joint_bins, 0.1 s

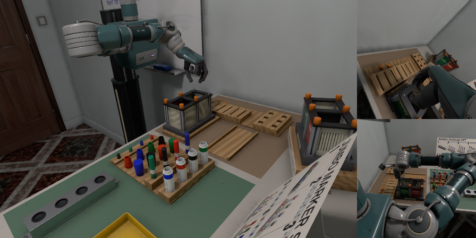R joints 104 43 -96 132 66 -69 68, 438 -3 177, 1 0 -100, 88 47 1, 25, tips 15 27 124, 24 66 125, 7 67 125, -10 41 63, -22 40 57. Torso joints 649. Base. Camera 1055 -724 490, -64 62 -46, 72 69 -8

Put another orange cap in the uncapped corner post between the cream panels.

125 109 129 117 125 120 142 66 128 128 128 128 128 128 128 128 128 128 128 128 128 128 128 128 128 128 128
